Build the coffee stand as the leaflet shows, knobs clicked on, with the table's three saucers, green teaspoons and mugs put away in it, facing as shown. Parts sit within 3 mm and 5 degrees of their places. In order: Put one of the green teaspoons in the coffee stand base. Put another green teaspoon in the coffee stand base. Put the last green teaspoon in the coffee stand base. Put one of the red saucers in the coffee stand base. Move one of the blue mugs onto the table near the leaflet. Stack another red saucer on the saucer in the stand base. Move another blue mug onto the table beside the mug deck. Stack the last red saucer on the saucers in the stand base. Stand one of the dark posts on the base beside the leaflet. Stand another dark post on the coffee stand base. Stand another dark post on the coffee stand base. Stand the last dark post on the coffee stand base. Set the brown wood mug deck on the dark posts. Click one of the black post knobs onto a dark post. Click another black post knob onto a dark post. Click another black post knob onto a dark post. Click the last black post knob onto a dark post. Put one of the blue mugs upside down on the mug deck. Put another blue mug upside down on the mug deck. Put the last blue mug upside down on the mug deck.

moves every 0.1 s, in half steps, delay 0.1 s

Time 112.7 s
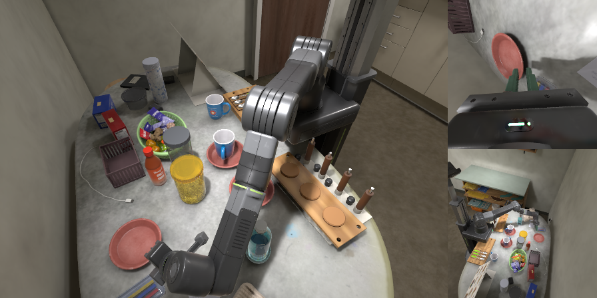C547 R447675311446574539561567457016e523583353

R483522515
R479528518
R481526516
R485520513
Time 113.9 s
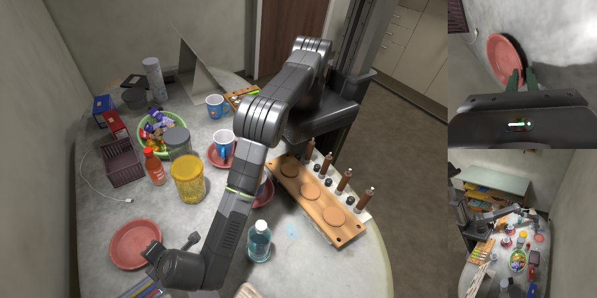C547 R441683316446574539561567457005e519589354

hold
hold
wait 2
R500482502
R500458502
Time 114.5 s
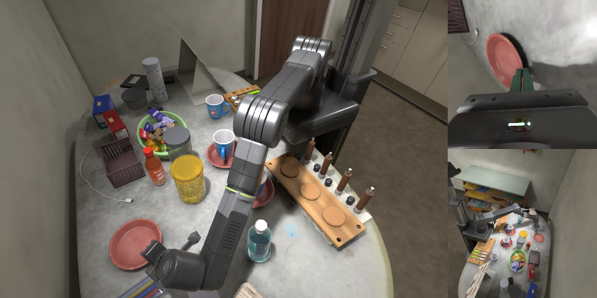C547 R441683316446574539561567457003e519588354

R500428506496504502500
R501406512492506503500
R501386516490508505500
R501376518490512505500
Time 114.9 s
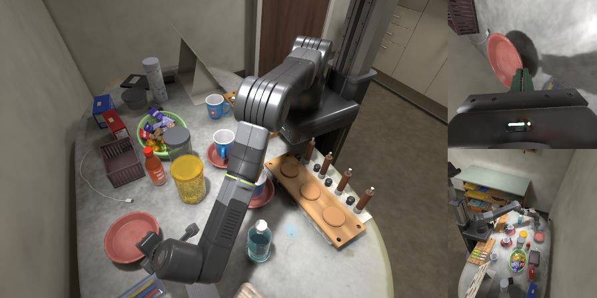C547 R441666317446575537558566452003e520570358

R501374518488512505500
R501374518488512505500
R502374520488512505500
R500374520489512507500
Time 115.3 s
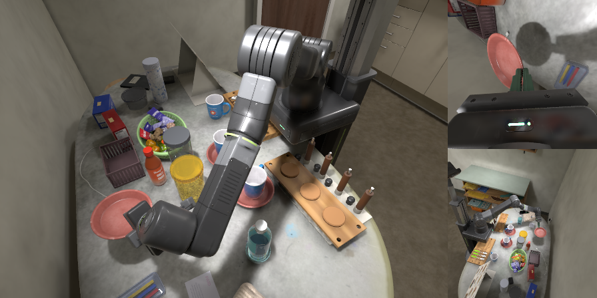C547 R442638320446577535551563442003e523550366

R500374522487514507500
R502376526483518507500
R501384538475526510500
R502396548467534513500
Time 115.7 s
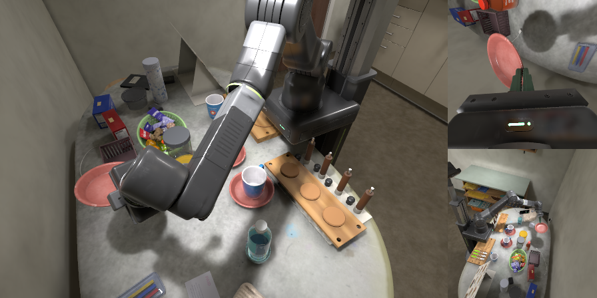C547 R442611325446578532540557428003e527533376

R502418556461540513500
R503440558459542513500
R501462560459542511500
R503478560459544511500
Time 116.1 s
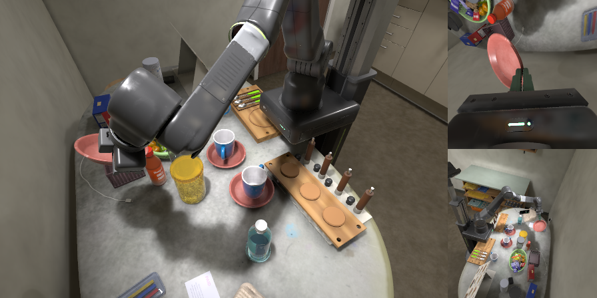C547 R442595337447581524509534406003e531519390

R503488560459546511500
R505494560459544509500
R503498560458544507500
R503498560458546505500
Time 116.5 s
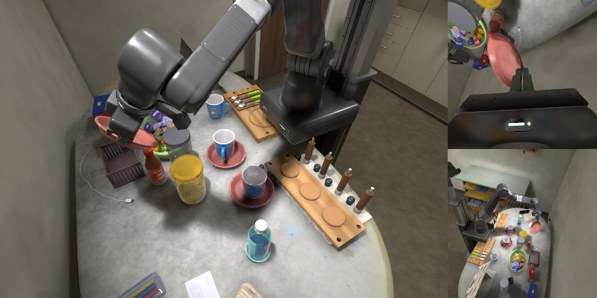C547 R442593350447584515474502403003e534511402

R503498560460546503500
R505498560460546503500
R503498560460546503500
R503498560460546501500
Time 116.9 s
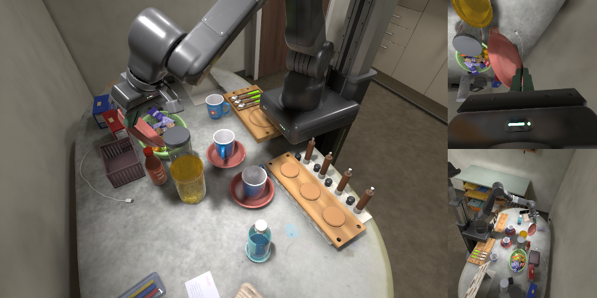C547 R443594363449586507443472423003e538505413

R503500560460546499500
R505498560460548499500
R505498560460548497500
R505498560459546495500
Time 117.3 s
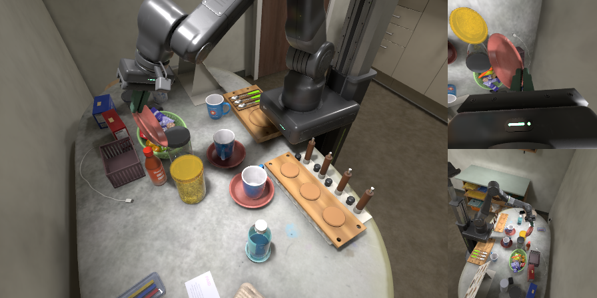C547 R443594376450587498421453460003e541501423

R505498560461546495500
R505498558461548493500
R503498558461548491500
R503498558461546491500
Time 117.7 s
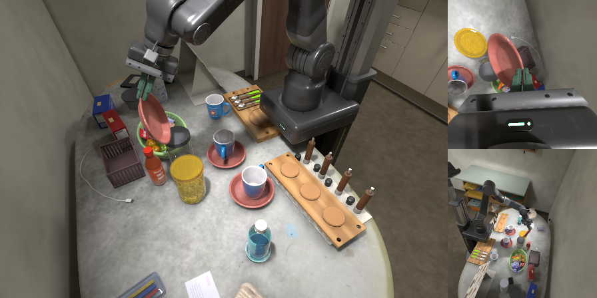C547 R444594389452587488412452506003e545498431

R505498558461546489500
R505498560461546487500
R503498558463546487500
R503498558463546485500
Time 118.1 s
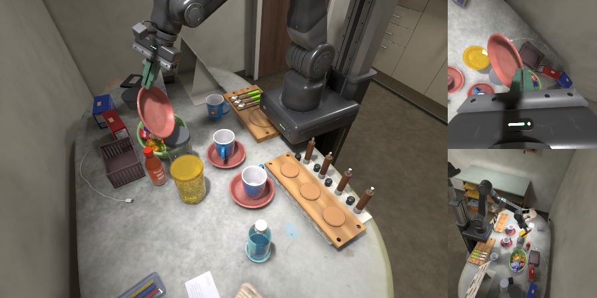C547 R444593402453586479419468550003e548496437

R505498558463546485500
R505498558463546483500
R505498558462546481500
R503498558462546479500
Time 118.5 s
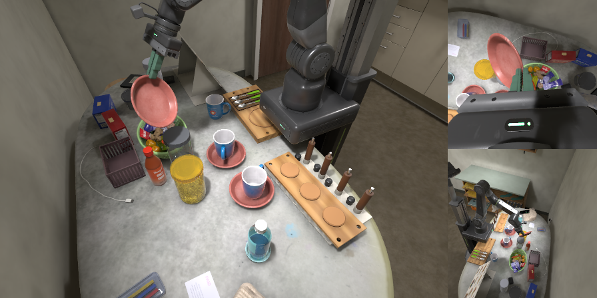C547 R445593414455584470441497581003e550496442

R503500558464544479500
R503504558464544479500
R505514558464544477500
R505526558464542475500
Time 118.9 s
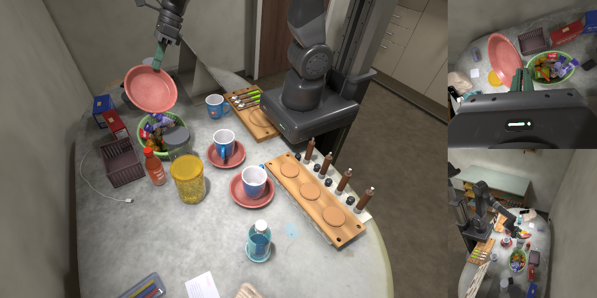C547 R445594427457581461474530592003e548496446

R502544556464542475500
R502562556466542473500
R502586552468538474500
R504604546472534476500
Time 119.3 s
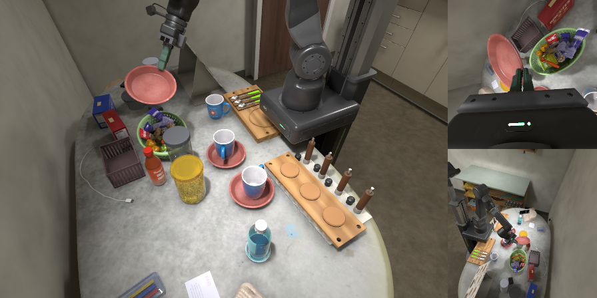C547 R445606440459578453512555582003e536499452

R505614538476528482500
R504616528483520485500
R504614524485516487500
R504604520487516489500
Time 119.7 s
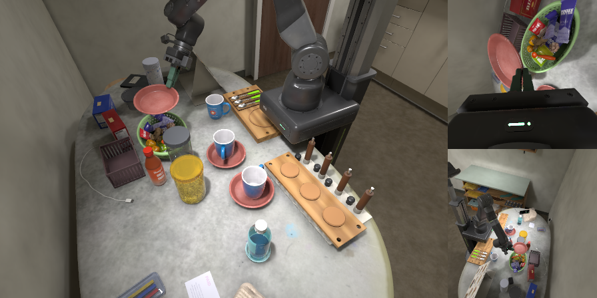C547 R446632448460575448535565568003e514510461

R503578516491512491500
R503550510496506494500
R504524504498502498500
hold
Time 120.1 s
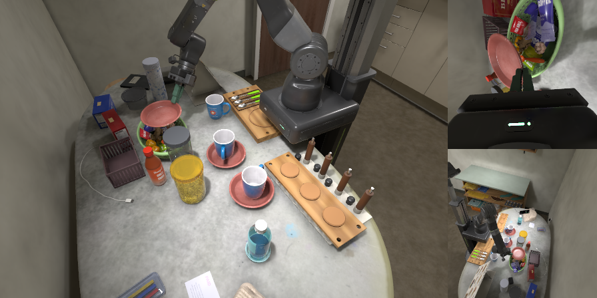C547 R446648451461575446544567560003e504518466

hold
hold
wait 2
R504498498
R504498496
